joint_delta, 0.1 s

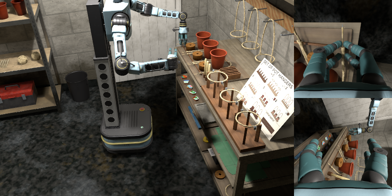R joints -7 52 -1 103 118 -78 -74, 391 -216 926, 4 92 -39, 20 37 91, 112, tips 19 -66 131, 19 66 131, -19 66 131, -19 -66 131. L joints 43 42 -47 67 72 -82 -69, 521 304 787, -4 -25 -97, -17 96 -24, 1, tips 18 8 131, 19 -9 131, -19 -10 132, -19 11 132. Torso joints 711. Base. Camera 273 -2027 1931, -3 81 -59, 100 -1 -7

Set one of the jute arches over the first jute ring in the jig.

R501500499499500500500500t500500500i500500500m500500500r500500500 L526484522443540476457499t500498499i500503499m500504498r500497499 B500500500
